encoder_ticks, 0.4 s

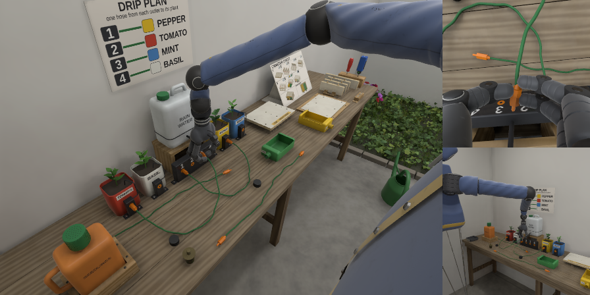R joints 85 28 -110 82 -67 -1 56, 834 -172 881, -1 0 -100, 3 100 0, 5, tips 0 -15 158, 15 11 160, -15 14 160. Torso joints 866. Base. Camera 165 292 1566, 61 -51 -61, -65 -76 -2
3013,2367,792,2979,1284,2034,2687,5,0,-15,158,15,11,160,-15,14,160,866,0,0,2048

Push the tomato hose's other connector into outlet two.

2980,2311,750,2878,1337,2059,2519,0,0,5,145,15,-7,149,-15,-5,149,868,0,0,2048
